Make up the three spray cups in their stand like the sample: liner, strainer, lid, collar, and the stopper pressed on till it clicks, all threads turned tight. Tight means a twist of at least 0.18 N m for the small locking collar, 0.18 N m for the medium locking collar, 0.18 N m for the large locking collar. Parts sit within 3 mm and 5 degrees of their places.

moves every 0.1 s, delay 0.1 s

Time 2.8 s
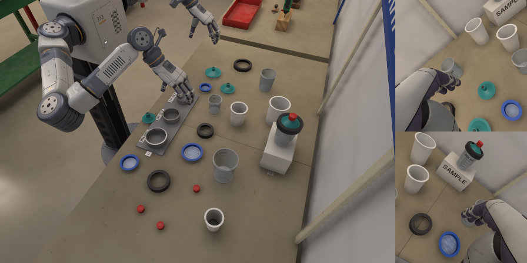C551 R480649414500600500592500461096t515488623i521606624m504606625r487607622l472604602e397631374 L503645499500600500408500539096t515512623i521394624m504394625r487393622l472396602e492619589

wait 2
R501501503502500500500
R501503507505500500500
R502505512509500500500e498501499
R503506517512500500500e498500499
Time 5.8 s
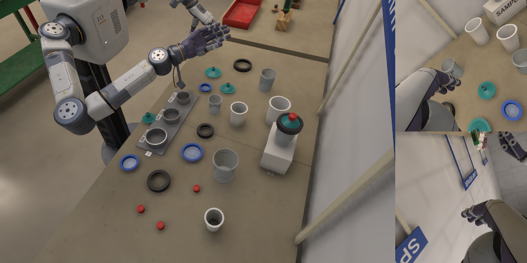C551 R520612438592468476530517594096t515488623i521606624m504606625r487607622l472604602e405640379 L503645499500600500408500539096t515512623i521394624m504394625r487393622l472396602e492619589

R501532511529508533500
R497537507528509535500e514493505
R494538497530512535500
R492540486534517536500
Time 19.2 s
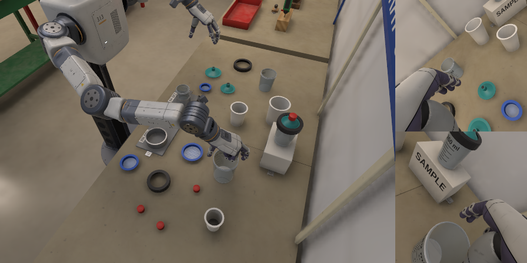C551 R522675364500600500600500495096t515490624i524603625m507604625r490540566l479539560e422637389 L503645499500600500408500539096t515512623i521394624m504394625r487393622l472396602e492619589

R500513500i500500501
R500506500
hold
hold
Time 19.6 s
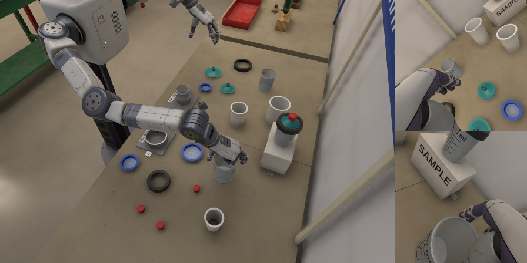C551 R522678364500600500600500495096t515490624i524601626m507604625r490540566l479539560e422639390 L503645499500600500408500539096t515512623i521394624m504394625r487393622l472396602e492619589

Rt500508501i500498500m500494501
R500501500i500498500
Rt500507500i500499499m500495500
Rt499500500i500506498m500496499
Rm500496499
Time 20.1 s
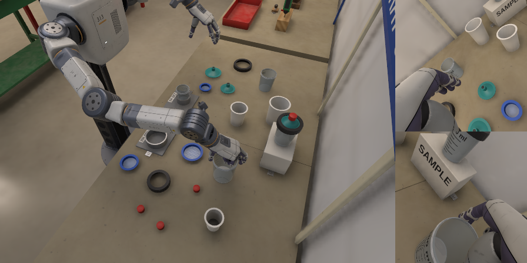C551 R522678364500600500600500495087t515495624i523599626m506596625r490540566l479539560e422639390 L503645499500600500408500539096t515512623i521394624m504394625r487393622l472396602e492619589

Rm500495500
Rt501500500m500494500
Rt501504501i500504499m500499501
Rt501510502i500501500m500497501r500501499l500500499
Rt500517502i500497501m500495500r500500497l501500497
R500499500t500516501i500495501m500492499
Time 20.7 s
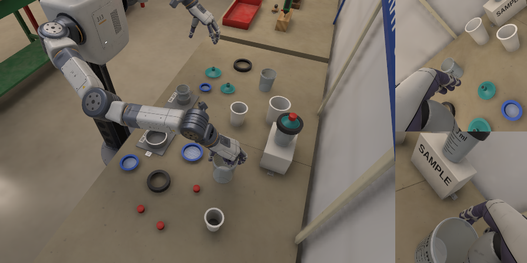C551 R522678364500600500600500495085t515498625i523601626m506595626r490540565l479539559e422639390 L503645499500600500408500539096t515512623i521394624m504394625r487393622l472396602e492619589

R499494500t499513501m500490499r500500497l501501497
R497487502i500497501m500488500r500500497l501500497
R489480507500502499500m500488500r500500497l500500498
R479477513500503499500r500500497l500500498e471501480
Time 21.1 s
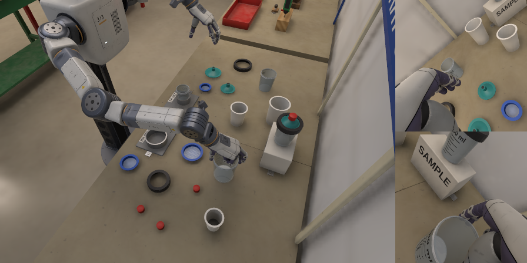C551 R522675364500600500600500495082t515500625i523599626m506595625r490540561l479539555e419639388 L503645499500600500408500539096t515512623i521394624m504394625r487393622l472396602e492619589

R465481521500505500500
R455487527501507501500m500490500r500501497l500501498
R449491531501508500500
R447492532501508500500
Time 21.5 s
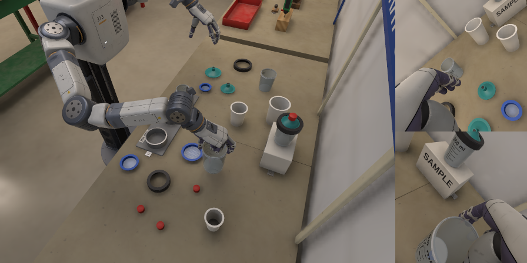C551 R507669373500600500599500487083t515499625i523599627m506595626r490540558l479540553e401641378 L503645499500600500408500539096t515512623i521394624m504394625r487393622l472396602e492619589

R446493533501508501500m500489499r499501499l500501499
R447493533501508501500
R447492532500508501500e456492489
R447493532500508501500t499513501r500501499l500501499
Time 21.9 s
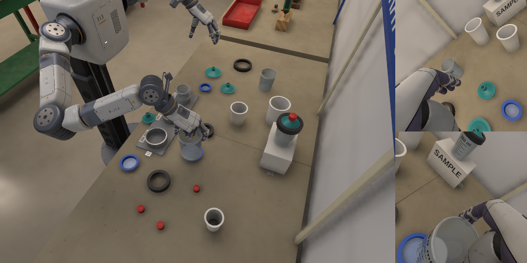C551 R486666385501600500597499476083t515499625i523599627m506595625r490541557l478541552e383641372 L503645499500600500408500539096t515512623i521394624m504394625r487393622l472396602e492619589

R447493532501508501500
R448494532501508501500
R453495529501507500500
R460499525501506500500
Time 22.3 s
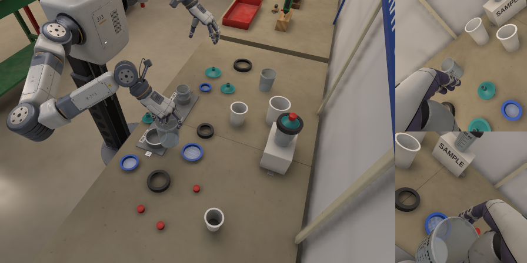C551 R465663397500600499594499466083t515499625i523598627m506595625r490542556l478542551e368637370 L503645499500600500408500539096t515512623i521394624m504394625r487393622l472396602e492619589

R472502517501504501500
R484504509
R494503504
hold
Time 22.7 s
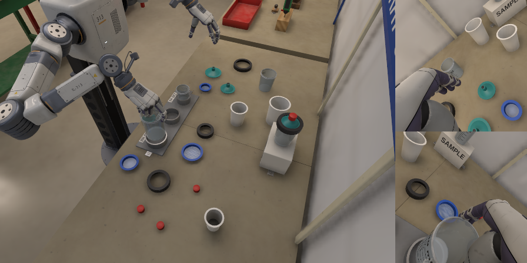C551 R455664403500600500592500461083t515499625i523598627m506595625r490542556l478542551e363635370 L503645499500600500408500539096t515512623i521394624m504394625r487393622l472396602e492619589

hold
hold
R500504500500500499500
R500510500
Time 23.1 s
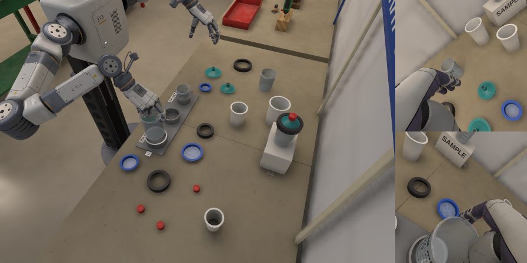C551 R455664404500600500592500461083t514499625i523598627m506595625r490542556l478542551e362635370 L503645499500600500408500539096t515512623i521394624m504394625r487393622l472396602e492619589

R500520500
R500525500
R500523500
R500516500
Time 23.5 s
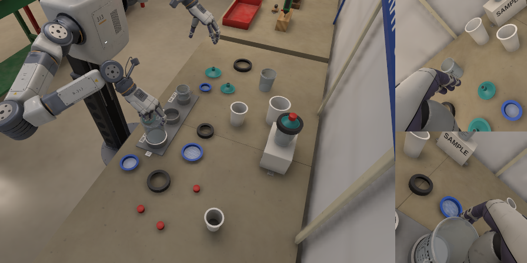C551 R455672404501600500592500462083t514499625i523598627m506595625r490542556l478542551e360636371 L503645499500600500408500539096t515512623i521394624m504394625r487393622l472396602e492619589

R500510500
R500506500
R500504500
R500503500
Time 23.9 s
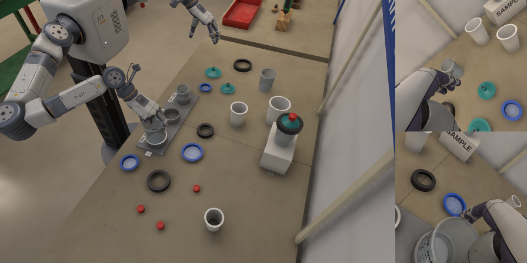C551 R455676404501600500592499461083t514499625i523598627m506595625r490542556l478542551e360637371 L503645499500600500408500539096t515512623i521394624m504394625r487393622l472396602e492619589

hold
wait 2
Lr500502500
Li501500500m501500500r500520501l501508504
Li502500500r501552487l503537506
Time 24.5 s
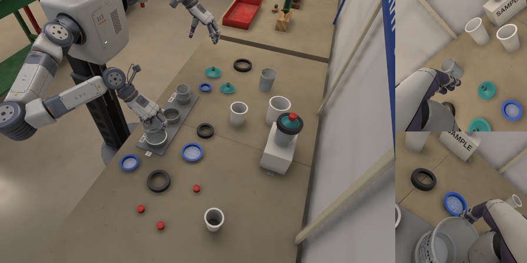C551 R455676404501600500592499461083t514499625i523598627m506595625r490542556l478542551e360637371 L503645499500600500408500539096t515512623i521394624m504394625r488395622l472396602e492619589

Li502500500m502500500r502562457l507561486
Lr502540448l506552460
Lr502513462l504525456
Lr501501488l500503475
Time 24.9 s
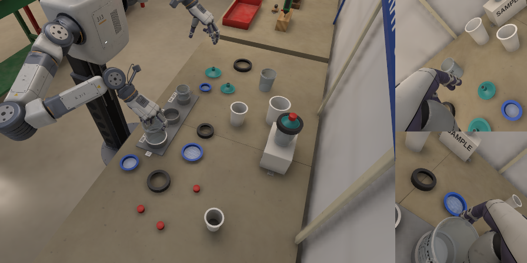C551 R455676404501600500592499461083t514499625i523598627m506595625r490542556l478542551e360637371 L503645499500600500408500539096t515512623i523394624m506394625r490460575l479461578e492619589

Lr500500498l501500492
R500501500t499509501m500492500r500501500 L501500500t500499500i500502501r500500497l500500495
Rt500503500i500499500m500497500 L506502499t500498501i501501501m500502500r500500498l500500498
Rt500499500i500501500m500501500r500499500 L514505498r500500498l500500498
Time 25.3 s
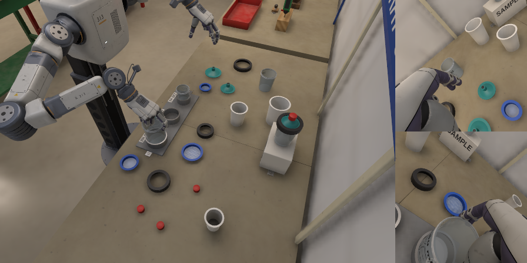C551 R455676404501600500592499461083t514499625i523598627m506595626r490543556l478542551e360637371 L503645499500600500408500539096t515512623i523395625m506394625r490460568l479461561e492620589

R500501500t500497500i500502499m500503500r500499500 L528510496l500500499
Rt500496500m500505500 L540513494i500499500
R500500500t501494499i500504499m500509500r500499504l500498504 L549516492r500500499
R500498500t501495499i500505499m500507500l500499503 L554518491
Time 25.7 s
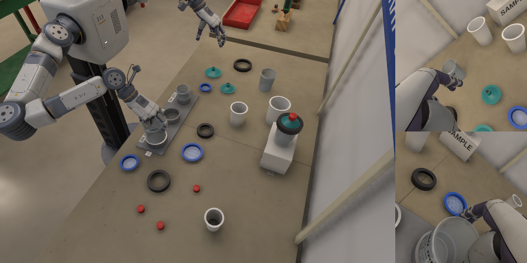C551 R455677404501600500592499461090t514494625i524600626m506599626r490542556l478542551e360637371 L515649498500600500408500539096t515510624i524397625m506396625r490460567l478461560e492623588

R500493500i500502500m500503500r500499507l501498505 L557519491e504506487
R501487499500500501500t500498500l501500503 L557519491e505505484
R504479494i500501500r500500504l500500503e507494498 L558518491e504505482
R509474488i500501500r500500502l500500502 L557518490
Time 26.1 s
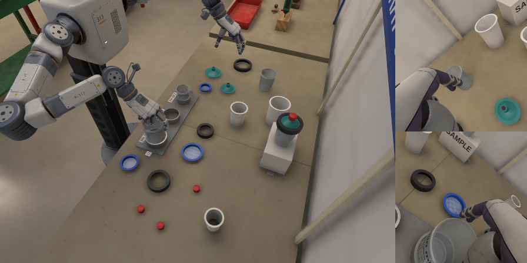C551 R455673403500600500592500461096t515490624i524603625m506604626r490540563l479540556e361637370 L538656495499600500408499539096t515510624i524396625m506396625r490460566l478461560e494625582

R516474477r500500502 L558518490
R521479468l500500501 L557520490
R526484460l500500501 L557519490
R528487457 L556518490
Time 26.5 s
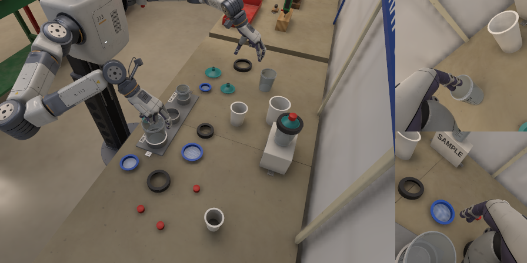C551 R463663392500600500592501461096t515490624i524604625m506604626r490540566l478540558e366635370 L563664491499600500408499539096t515510624i524396625m506396625r490460566l478461560e497628570

R527489459 L551518490
R524490463 L544518492
R518493472l501499501 L531514494
R511496483 L518510497
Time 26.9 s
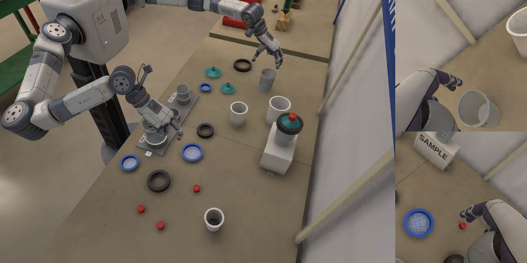C551 R472660378499600501592501462096t515490624i524604625m506604626r490540566l478540559e373636370 L580671489499600500408499539096t515510624i524396625m506396625r490460566l478461560e497629553

R504498493 L507504498
R501498498
hold
R500500500
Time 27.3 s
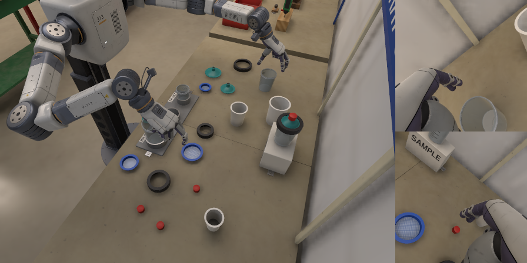C551 R474659375500600500592500461096t515490624i524604625m506604626r490540566l479539560e374636370 L583672488500600500408500539096t515510624i524396625m506396625r490460566l478461560e497629551

hold
L500505500t500492501i500506501m500505500
L500513500
L499520500i500505500m500505500
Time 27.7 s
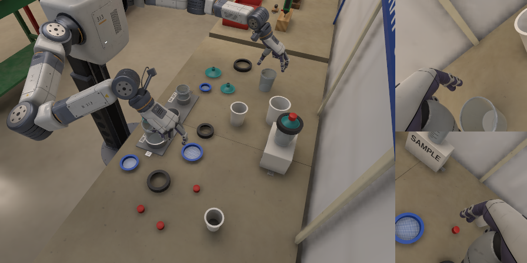C551 R474659375500600500592500461096t515490624i524604625m506604626r490540566l479539560e374637370 L583674488500600500408500539089t515504625i524401626m506399625r490460566l478461560e497630551

L499523500t500497501i500501500e500507500
L500520500t500484501i499507501m500509500r500499498l501499498
L500516500t500495500i500502500m500503500r500499500l501500499
L499510500t500486500i500507501m500507500r500499498l500500498
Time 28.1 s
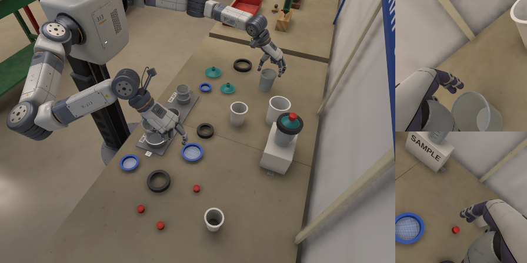C551 R474659375500600500592500461096t515490624i524604625m506604626r490540566l479539560e374637370 L583682488500600500408500539072t515493626i523407626m506406625r490460565l479461559e497633551

Lt500510499i500497499m500497500r500500501l500500501
Li500497499l500500501
Lt500512499i500496499
Lt500504499
